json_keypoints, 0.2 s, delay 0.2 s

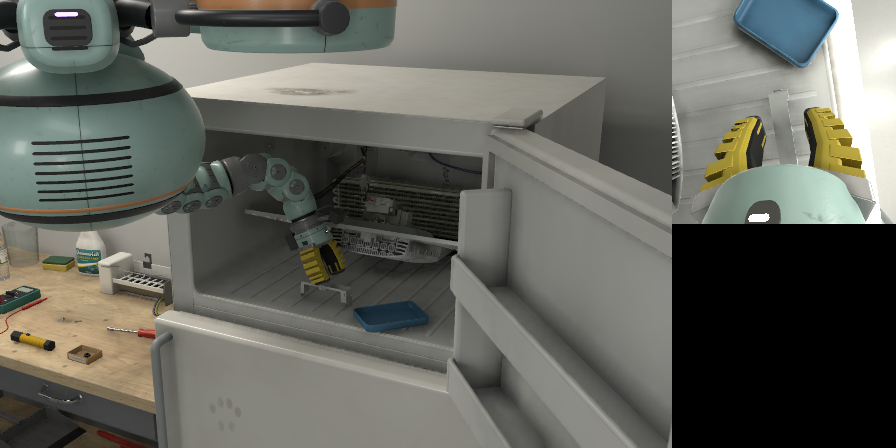R 282 -442 67, -33 -31 -89, -69 73 0, 43. Camera -1150 -20 648, 91 -28 -30, -29 -96 -1
{"arm": {"points": [321.4, -404.7, 174.5, 303.6, -464.5, 67.2, 260.1, -418.7, 67.5]}}

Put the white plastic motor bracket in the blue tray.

{"arm": {"points": [322.5, -406.2, 148.2, 302.7, -464.4, 41.4, 263.5, -423.7, 41.4]}}
